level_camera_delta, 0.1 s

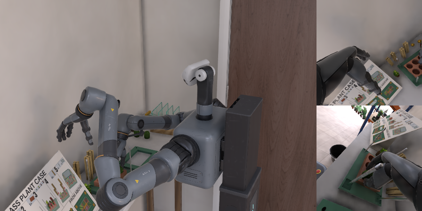R -206 956 1511, 0 100 1, -47 1 -88, 26, tips 17 26 123, 26 69 125, 6 67 124, -14 43 57. L -327 684 1298, 0 100 0, 88 0 -47, 96, tips 17 13 122, 29 -106 123, 6 -107 125, -18 -107 121. Camera 1015, -1 39 92, 100 3 0

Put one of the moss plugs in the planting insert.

R500502501500500500485t501507499i500495499m500497499r500500501 L500500500
